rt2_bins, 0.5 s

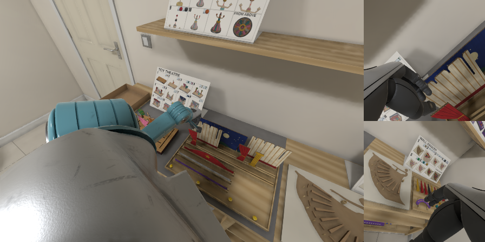R 395 -339 1074, 0 0 -100, 100 0 0, 96, tips 15 -12 123, 21 106 124, 4 106 125. L 380 470 955, 12 9 -99, -85 -50 -15, 13, tips 15 -33 125, 21 -61 125, 4 -61 125. Base. Head 60 45. Camera 74 70 1487, 35 61 -71, 87 -50 0

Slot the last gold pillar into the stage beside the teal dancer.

0 128 128 128 128 128 128 0 128 128 128 128 128 128 128 128 128 185 52 132 129 125 126 220 128 128 128 128 128 128 128 128 128 128 128 128 128 128
